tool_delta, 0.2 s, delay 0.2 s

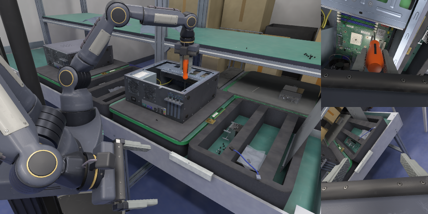R -23 365 343, 78 47 41, 15 50 -85, 110. L 133 343 1021, 3 100 3, 89 -1 -46, 32. Camera 672, 1 49 87, 100 -2 0

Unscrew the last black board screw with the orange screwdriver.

L500500505500500494468
